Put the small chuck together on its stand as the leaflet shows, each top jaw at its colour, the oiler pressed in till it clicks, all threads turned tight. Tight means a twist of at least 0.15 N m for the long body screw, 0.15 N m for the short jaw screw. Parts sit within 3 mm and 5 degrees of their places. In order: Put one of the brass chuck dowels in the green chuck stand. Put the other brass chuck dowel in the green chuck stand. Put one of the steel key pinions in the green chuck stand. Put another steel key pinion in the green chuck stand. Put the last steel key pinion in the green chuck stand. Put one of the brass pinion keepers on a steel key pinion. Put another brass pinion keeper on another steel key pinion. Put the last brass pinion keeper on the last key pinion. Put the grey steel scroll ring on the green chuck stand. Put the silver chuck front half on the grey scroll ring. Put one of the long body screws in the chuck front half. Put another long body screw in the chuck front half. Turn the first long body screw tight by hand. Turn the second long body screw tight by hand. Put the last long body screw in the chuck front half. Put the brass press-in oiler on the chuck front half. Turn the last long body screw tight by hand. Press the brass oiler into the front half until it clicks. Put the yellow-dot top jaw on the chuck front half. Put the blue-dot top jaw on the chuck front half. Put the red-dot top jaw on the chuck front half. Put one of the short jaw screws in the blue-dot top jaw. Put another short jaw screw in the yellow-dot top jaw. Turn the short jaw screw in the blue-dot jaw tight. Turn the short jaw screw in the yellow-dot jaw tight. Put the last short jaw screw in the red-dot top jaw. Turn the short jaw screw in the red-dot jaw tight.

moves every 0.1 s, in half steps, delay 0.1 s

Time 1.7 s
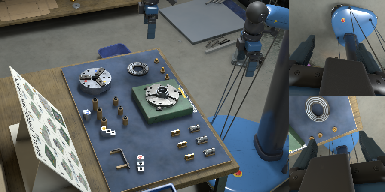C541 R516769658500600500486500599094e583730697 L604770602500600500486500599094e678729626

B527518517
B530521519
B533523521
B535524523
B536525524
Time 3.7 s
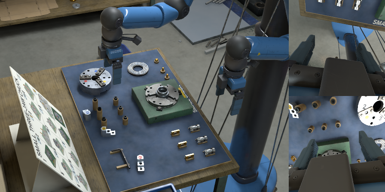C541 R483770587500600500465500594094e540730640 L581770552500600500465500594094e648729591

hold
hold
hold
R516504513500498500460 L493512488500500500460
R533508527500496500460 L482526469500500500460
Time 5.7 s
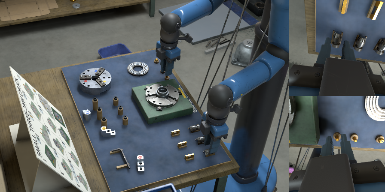C541 R535799628500600500442500581020e589737688 L569801529500600500465500594028e627738585

hold
R500516500
R499530498
R497524499
R497512499
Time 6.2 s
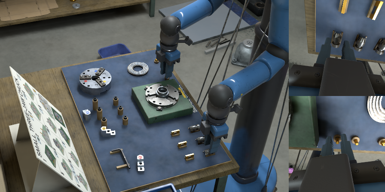C541 R535803628500600500442500581020e589738687 L569800529500600500465500594028e627738585

R500504500
hold
hold
R500500500500500500480
R500500500
hold
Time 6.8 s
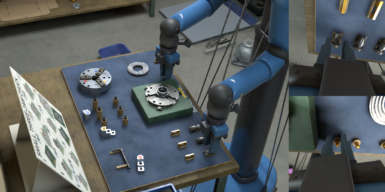C541 R535804628500600500442500581020e589738687 L569800529500600500465500594028e627738585

hold
hold
hold
R500484500
R500458500
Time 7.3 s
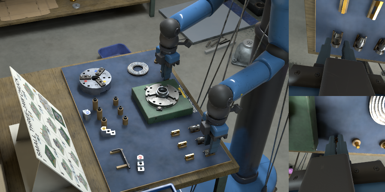C541 R535804628500600500442500581007e589738687 L569800529500600500465500594028e627738585

R498446490
R493448473
R483452444502498499500
R473454416502496499500
R467458397499496498500
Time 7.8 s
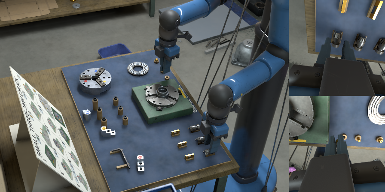C541 R532790619499600500441500581007e584739683 L569800530500600500465500594028e627738585

R464466387499496498500
R465480384500494500500 L500500500
R466490386500494500500
R471498402
R478504423498498501500
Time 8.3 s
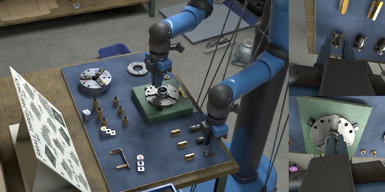C541 R523784588500600501437499578007e565740657 L569801529500600500465500594028e627738585

R485516450
R492534477498498501500
R498534494
R500516500
hold
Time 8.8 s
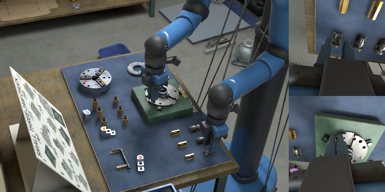C541 R520790578500600500436500577007e560737647 L569800529500600500465500594028e627738585

hold
hold
R500502500
R500506500499500498500
R500508500
R500510500
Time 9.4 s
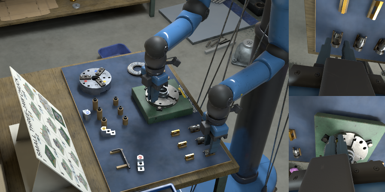C541 R520791578500600500436500577007e560737648 L569801529500600500465500594028e627738585

R500514500
R501516502
hold
R500502500
hold
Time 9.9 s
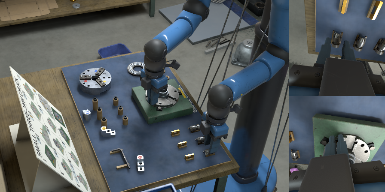C541 R520794578500600500436501577007e560737648 L569800529500600500465500594028e627738585

hold
R500502500500500500513
hold
hold
hold
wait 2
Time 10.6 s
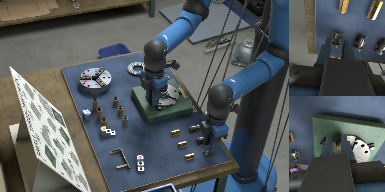C541 R520794578501600500436500577020e560737648 L569801529500600500465500594028e627738585

R501488502
R501466508
R504460524
R510474548500502500500
R515490574
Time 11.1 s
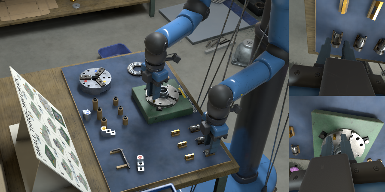C541 R521788582500600500436501577020e561738650 L569801529500600500465500594028e627738585

R518498597500504500500
R521506609
R522516612502504499500
R522522612503504501500
R521526611501504502500
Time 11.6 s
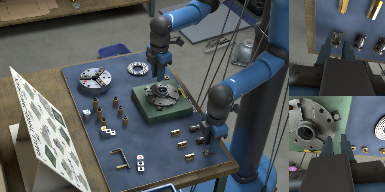C541 R526789610501600499439501579020e573741670 L569800530500600500465500594028e627738585

R522528606500504500500
R519530601
R516530582503502501500
R510528554503502501500
R506522528
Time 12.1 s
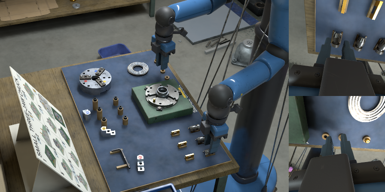C541 R531797637500600500441501581020e592737686 L569800530500600500465500594028e627738585

R502510510
hold
hold
hold
R498516501
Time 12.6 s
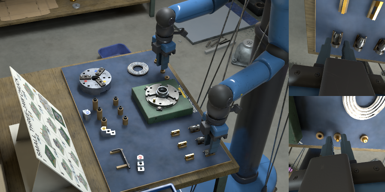C541 R531799639500600500442500581020e595736686 L569801529500600500465500594028e627738585

R497530499
R499524498
R500510500
R500504500
hold
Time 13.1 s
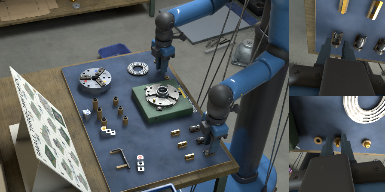C541 R531804639500600500442500581020e595737686 L569800529500600500465500594028e627738585

hold
hold
R500498500500500500480
hold
hold
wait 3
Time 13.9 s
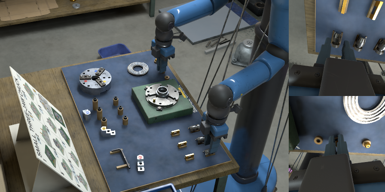C541 R531804639500600500442500581007e595737686 L569800529500600500465500594028e627738585

R500488500
R500466500
R497454493
R492456477500502500500
R483464451
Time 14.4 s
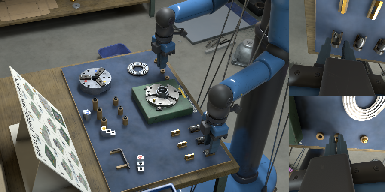C541 R530798638500600500442500581007e594737686 L569800529500600500465500594028e627738585

R471470423500504500500
R463476405
R459482396499504498500
R460488393499506498500
R462494392
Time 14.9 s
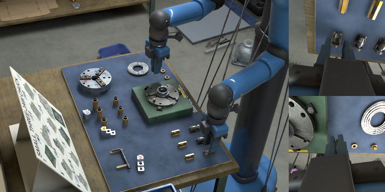C541 R523790617500600500444500583007e577741674 L569800529500600500465500594028e627738585

R466496406498504501500
R473498427498504501500
R482500453
R493504479
R498504494
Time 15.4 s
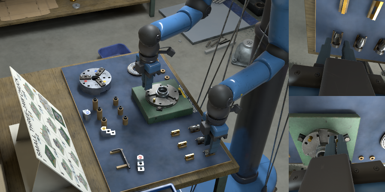C541 R515790593500600500447500585007e563740657 L569801529500600500465500594028e627738585

hold
hold
hold
R502502499 L497506499
R503506501 L497514497
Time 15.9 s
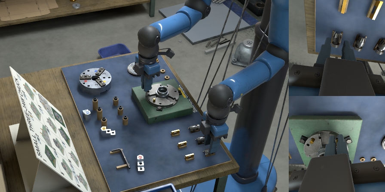C541 R514790593500600500447500585007e562739656 L569800529500600500465500594028e627738585

R503508501 L497516497
R500510500 L499516498
R500514500 L500512500
R500516500500502500500 L500508500
R500510500
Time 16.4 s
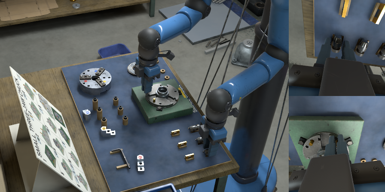C541 R515793593500600500447500585007e563740657 L568805529500600500465500594028e626738584

R500504500500500500500
hold
hold
R501504502500500500510 L500500500500498500472
R501504502500500500508
hold
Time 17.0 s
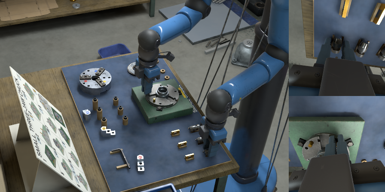C541 R515794593500600500448500585007e562739657 L568805529500600500464500593028e626738584

hold
hold
hold
R500488500 L500488500
R500470500 L500468500
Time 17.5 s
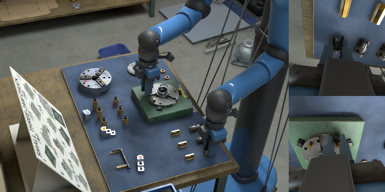C541 R515794593500600500448500585015e563740657 L568805529500600500464500593019e626738584

R499468509500502500500 L499458503
R497484528500506500500 L500462504
R490498559500512500500 L493466518499494498500
R486504593500520500500 L477468543500482500500
R484510616500526500500 L463468570500470500500
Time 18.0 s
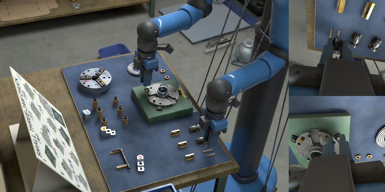C541 R513789600500600500452500588015e565740660 L567796531500600500462500593019e628738584

R484518624500528500500 L452470597502460499500
R482526625500526500500 L445472611503456501500
R482532621503526501500 L442472614503454501500
R486538600503522501500 L442476614503452501500
R490546568503516501500 L441482615503452501500
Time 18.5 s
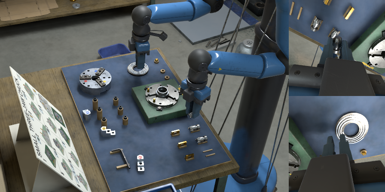C541 R508795633500600499475501597015e577741672 L554787557500600499431501573019e632738573

R494540537503508501500 L441490615503452501500
R497520514 L441496615502452499500
L443498611502454499500
L447498605503456501500
L457498586503464501500
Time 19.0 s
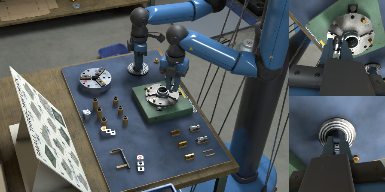C541 R507802642500600500483500598015e581740673 L536785591501600499405501531019e613741567

L472498556503478501500
R500498500 L486500528501488502500
L495500509
L500512500
R500500500 L499536498
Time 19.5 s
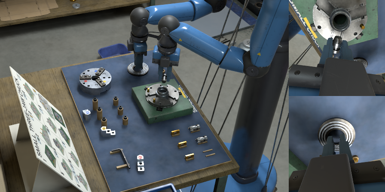C541 R507802642500600500483500598015e581740673 L531785601500600500401500516019e604741571

L499538498
L500518500
hold
hold
hold
R502500499500500500540 L500502500502500499500
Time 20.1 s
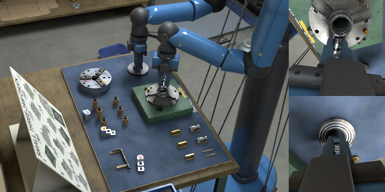C541 R507802643500600500483500598015e581740673 L531791601500600500401500516019e604741571

R500500500500500500540 L501506502
R500500500500500500540 L501508502
R500500500500500500540 L500512500
R500500500500500500540 L500512500
R500498500500500500540 L500510500
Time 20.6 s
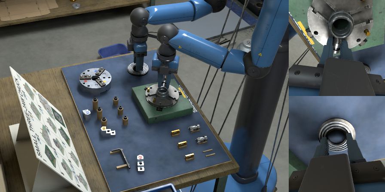C541 R507802642500600500483500598049e581740673 L531794601500600500401500516019e605741571

R500498500500500500538
hold
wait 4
L502502499500500500510
L502502499500500500509
hold
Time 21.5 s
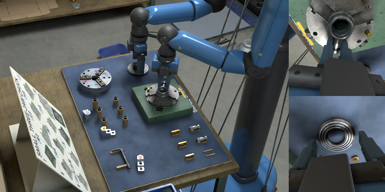C541 R507802642500600500483500598094e581740673 L531794601500600500401500516019e605741571

hold
hold
hold
L501486497500502500500
L503460492500504500500
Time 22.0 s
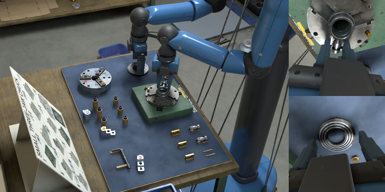C541 R507802642500600500483500598094e581740673 L531794601500600500401500516028e605741570

L513454475500514500500
L528476449500526500500
L541496424500538500500
L551504406500548500500
L556512398500552500500
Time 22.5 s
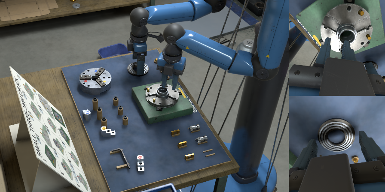C541 R507802643500600500483500598094e581740673 L535787593500600500405500531028e613741567

L557522395497554499500
L557526395497554499500
L557528395498554501500
L554528398498554501500
L552526404498550501500
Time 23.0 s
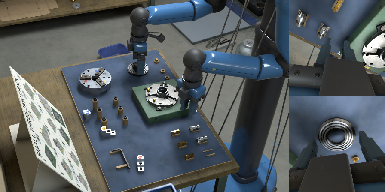C541 R507802642500600500483500598094e581740673 L553793562500600501436499577028e632738571

L544528420498540501500
L528528444496528500500
L514522468496516500500
L505510487497506499500
hold
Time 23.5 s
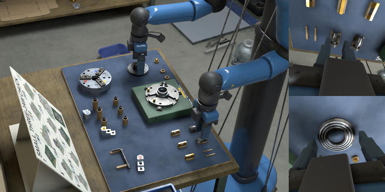C541 R507802642500600500483500598094e581740673 L563800544499600500464500593028e634737581

hold
L500516500
L499530498
L499524498
L499512498
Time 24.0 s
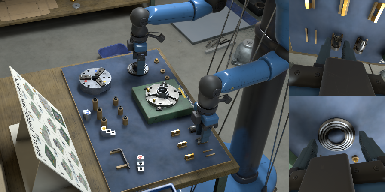C541 R507802642500600500483500598094e581740673 L563803543500600500465500594028e633737581

L500504500
hold
hold
L500498500500500500472
hold
hold
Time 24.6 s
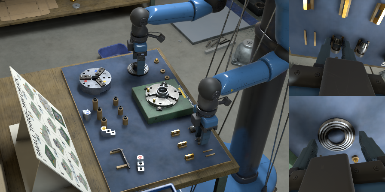C541 R507802642500600500483500598094e581740673 L563805543500600500465500594028e633737581

hold
hold
L500500500
L500490500
L500472500
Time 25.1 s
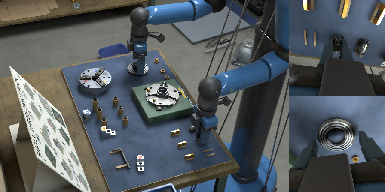C541 R507802642500600500483500598094e581740673 L563805543500600500465500594019e633737581

L497464503500506500500
L493468509500516500500
L482474519500540500500
L466476532502568499500
L455476543502588499500
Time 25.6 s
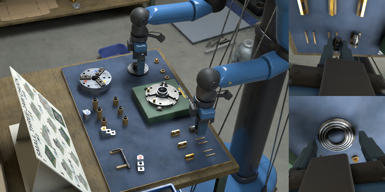C541 R507802642500600500483500598094e581740673 L560797546500600499487501599019e633737579

R500500500 L451476549500600500500
L450476552500604500500
L452480551502602499500
L451482549502604499500
L450480550503604501500
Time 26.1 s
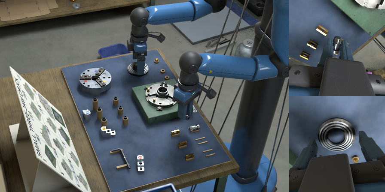C541 R507802642500600500483500598094e581740673 L547791558500600499567500574019e626739571

L448480551501604502500
L450480552500604500500
L450482552500604500500
L450486550502604499500
L451492549502604499500
